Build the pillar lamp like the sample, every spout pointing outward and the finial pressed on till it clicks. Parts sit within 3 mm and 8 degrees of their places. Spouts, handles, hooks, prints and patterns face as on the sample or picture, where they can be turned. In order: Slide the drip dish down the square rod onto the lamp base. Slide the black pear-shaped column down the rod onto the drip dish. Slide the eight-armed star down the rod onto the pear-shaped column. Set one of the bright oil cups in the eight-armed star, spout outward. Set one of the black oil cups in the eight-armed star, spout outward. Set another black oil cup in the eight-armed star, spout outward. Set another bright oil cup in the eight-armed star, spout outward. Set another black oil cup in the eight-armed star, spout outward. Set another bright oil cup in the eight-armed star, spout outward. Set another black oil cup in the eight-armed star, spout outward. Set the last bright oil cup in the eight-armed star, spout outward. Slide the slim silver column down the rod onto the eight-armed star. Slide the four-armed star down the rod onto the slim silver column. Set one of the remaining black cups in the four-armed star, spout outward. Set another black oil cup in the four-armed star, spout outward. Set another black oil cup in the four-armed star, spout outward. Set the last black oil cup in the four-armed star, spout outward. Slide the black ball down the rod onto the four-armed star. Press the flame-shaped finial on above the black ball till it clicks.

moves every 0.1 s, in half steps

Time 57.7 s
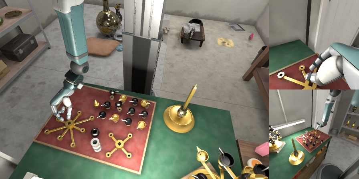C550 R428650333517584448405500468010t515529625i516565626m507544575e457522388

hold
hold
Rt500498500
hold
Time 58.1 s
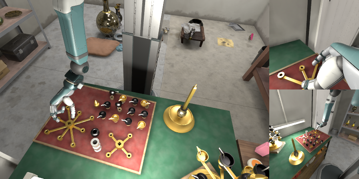C550 R428650333517584448405500468031t515516624i516578626m507544575e457522388

hold
R500506500
R499516502
R500532506
R498546508
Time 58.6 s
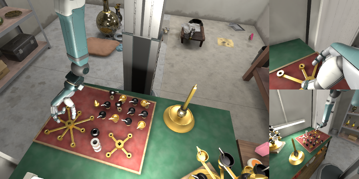C550 R428653333517584448405500469031t515515624i516578626m507544575e458526389

R498552508
R499548504
R499540502500500500500
R499530502
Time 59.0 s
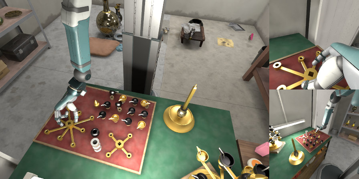C550 R428663334517584448405500469031t515515624i516578626m507544575e460536393

R499520502
R499510502
hold
hold
Rt500506500i500495500
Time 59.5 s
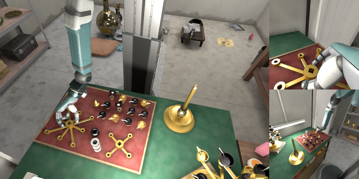C550 R428666334517584448405500469031t515515624i516578626m507544575e461539394

hold
Ri500495500
Rt500505500i500494500
Rt500504500i500494500
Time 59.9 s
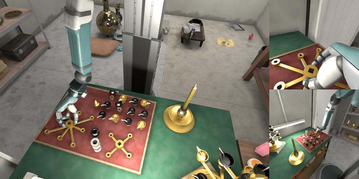C550 R428666334517584448405500469022t515521625i516572626m507544575e461539394

Rt500504500i500494500
Rt500504499i500494499m500500499
Rt501515496i502485495m500500497
Rt502525492i503476491
Rt503527491i504474490m500500497
Ri504474491m500500497
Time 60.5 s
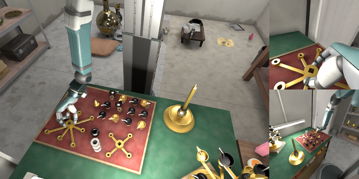C550 R428666334517584448405500469017t516524624i516569625m507544571e461539394

Rt502526492m500500497
Rm500500497
R500490500i502473491m500500497
R500482500
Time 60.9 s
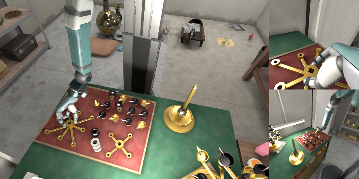C550 R428665335517584448405500469017t514525624i516569625m507544567e460539394

R498476499m500500497
R498476499500500500500
R500482500m500500497
R500488500
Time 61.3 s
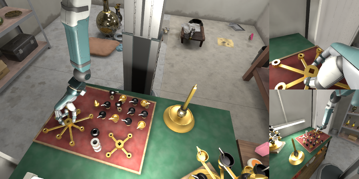C550 R428662334517584448405500469017t514525624i515569625m507544564e459535392

hold
hold
R500484500
R500472500
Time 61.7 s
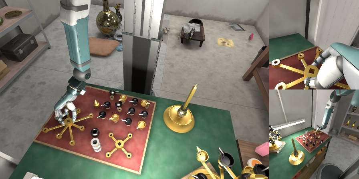C550 R428661335517584448405500469017t514525624i515569625m507544563e459534392

R500458500
R502452501
R500452500
R500462500
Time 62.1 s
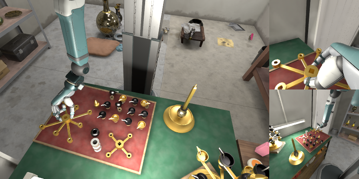C550 R428653335517584448405500469017t514525624i515569625m507544563e457525389

R500478500t505526491m500501499
hold
hold
hold
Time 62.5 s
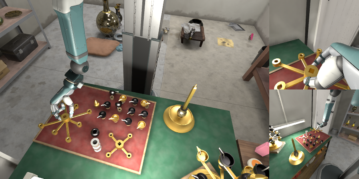C550 R428651334517584448405500469017t515525624i515569625m507545563e457522389

hold
R510486501500498500500
R525474500500496500500
R548458494500490500500
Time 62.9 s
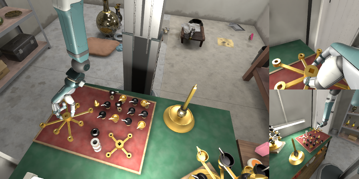C550 R430649334518584449405500468017t515525624i515569625m507545563e457520388

R570446491500486500500
R585440491500484500500
R593440492500482500500
R597440493500482500500
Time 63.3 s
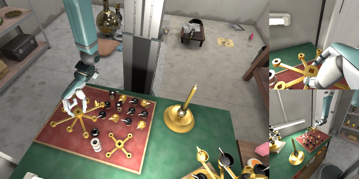C550 R448636333523584451410500456017t515525624i515569625m507545563e463508382

R599440494498480499500
R600442494500480500500
R602444497501480498500
R602444497501480498500
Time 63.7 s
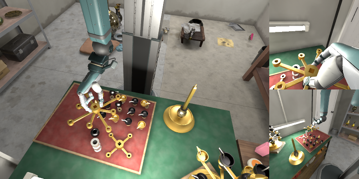C550 R468625333530584455417500445017t515525624i515569625m507545563e474496376

R603446499500478500500
R602446501498478499500
R604448504498478499500
R603448506501478498500
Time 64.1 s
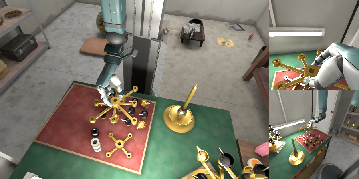C550 R488615333536584460426499432017t515525624i515569625m507545563e486486374

R603448506501476498500t502526492i504473490
R603450508500476500500
R604450510500476500500
R605452514501476498500
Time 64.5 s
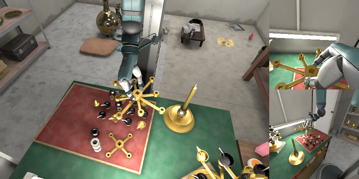C550 R509605335542584467438500421017t514524624i514569625m507545563e500476374

R605452514501476498500
R604454516500476500500
R604454516498474499500
R605458521500474500500
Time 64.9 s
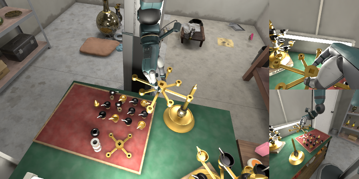C550 R529596339548584474453499412018t514524624i514568625m507545563e514467378

R606460523501474498500
R607474526501474498500
R607490526501474498500
R603506526500474500500
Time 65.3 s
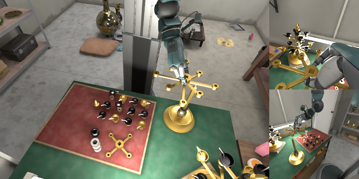C550 R551593344552584484470500405018t514524624i514568625m507545563e527462383

R595514526500478500500
R565522519501484498500
R536522512501492498500
R513514506
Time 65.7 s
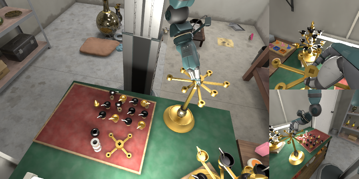C550 R562598347553584489479500402018t514524624i514568625m507545563e536467384

hold
hold
hold
hold
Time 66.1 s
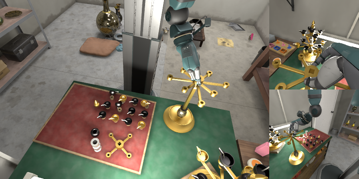C550 R563598348553584489479500402018t514524624i514568625m507545563e537468384

R499504497499498502500
R499510497
R499514497499498502500
R498514499t505527492
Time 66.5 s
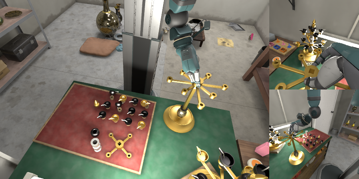C550 R563601347552585489480500402018t514524624i514568625m507545563e537470383

R497516501
R499514502
R499514502
R499514502
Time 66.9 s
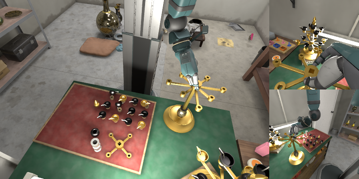C550 R563604347552585489480500402018t515524624i514568625m507545563e538474382

R499514502
R499512502
R497506501
hold
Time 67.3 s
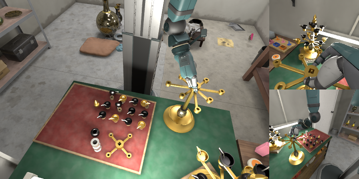C550 R563607347552585489480500402018t515524624i514568625m507545563e538477381

hold
hold
hold
R500510500
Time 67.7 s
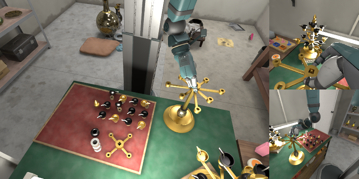C550 R563607347552585489480500402018t515524624i514568625m507545563e538477381

R500526500501498503500
R500548500
R500564500501498504500
R500574500501496504500
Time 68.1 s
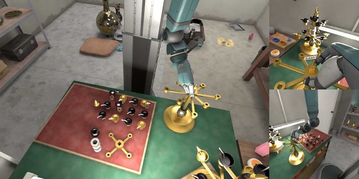C550 R563618347551586491482500402018t515524624i515568625m507545563e539485379

R500576500
R500578500501498503500
R500576500501498504500
R498566499
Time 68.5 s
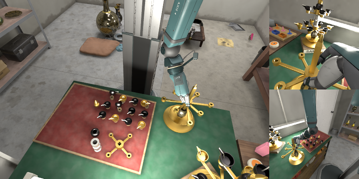C550 R563634347549587492484500401017t514524624i515568625m507545563e540500378

R498554499499498502500
R498538499
R498524499
R498512499
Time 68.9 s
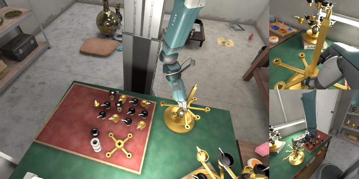C550 R563642347548587492485500401017t515524624i515568625m507545563e540509378

hold
hold
hold
R500500500t501514497i502487497
Rt499500500i500499500
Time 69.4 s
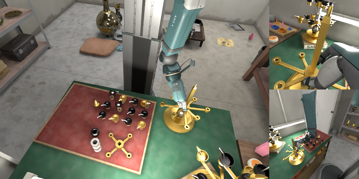C550 R563642347548587492485500401018t515524624i515568625m507545563e540510378

Rt500498500i500502500
Rt500496500i500504500
Rt501491500i500510500m500499503
Rt501490500i501511500m500498507
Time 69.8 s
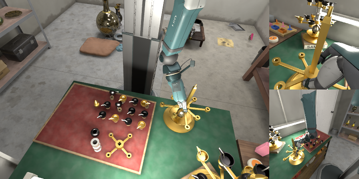C550 R563642347548587492485500401025t515519625i514573625m507545563e540510378

Rt501494500i501506500m500498507
Rt500499500m500499507
Rm500501505
hold
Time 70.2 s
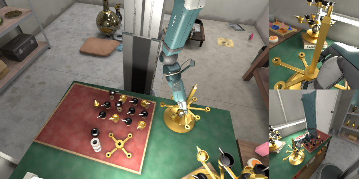C550 R563642347548587492485500401033t515513625i515580625m507543571e540510378

R500494500m499501502
R500484500
R491470501500502500500
R475460505500504500500
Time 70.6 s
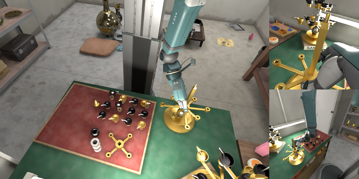C550 R562639347548587492484500401033t515514625i515580625m506544574e540507378

R458458508500508500500
R444466510500512500500
R444476510500512500500
R458484508500510500500
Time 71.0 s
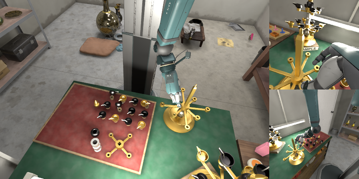C550 R553632349548587489477500403033t515514625i515580625m506544574e534500375

R475492505
R489496501
hold
hold
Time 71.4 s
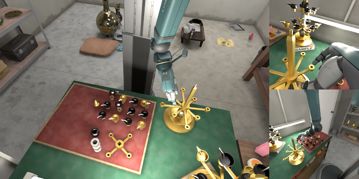C550 R549631349547587487475500403033t515514625i515580625m506544574e532499375

hold
R495494503506506495500t500512500i500488500
R487488506509514490500
R475486511518528483500t500512500i500488500
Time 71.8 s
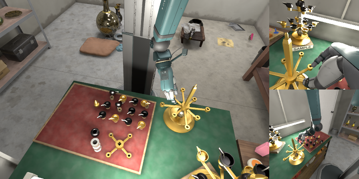C550 R548629350550586488469505405018t515523625i515570626m506544574e532497375

R466490514527542475500t500508500
R458494518535554469500t500506498i500492498
R455498521538562468500t500504500i500495500
R453502523535564469500t500504499i500496499
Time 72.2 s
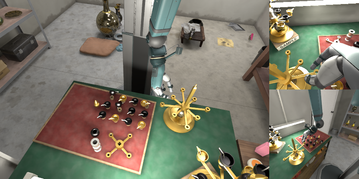C550 R540628354563576485440536429008t515530624i516562625m506544574e527492374

R455508523534566471500t501512496i502488496m500500498
R455516523534568473500t500503499i500497499m501500500
R457524524533570475500t501510497i502490497m500500498
R455534528534570477500t499497502i499504502m500500501
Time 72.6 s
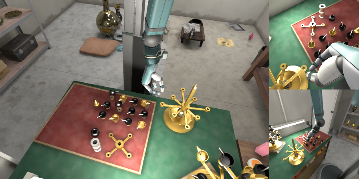C550 R532632359566569471425561474000t516539622i517554623m506544572e522492373

R457538528533570481500t501508498i501494498m500500499
R458540526531572483500t499498501i499503501m500500501
R460544527530574486500t500494502i499506502m500500502
R460546527531574489500m500500502
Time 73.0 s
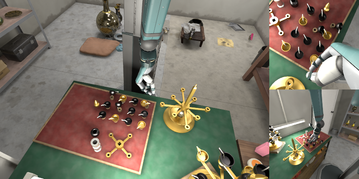C550 R525639363557569456431569519000t516538623i516556624m506544573e519496372

R462550528532574493500t499495502
R465550524528570496500
R470550522523562499500
R480542517517544499500
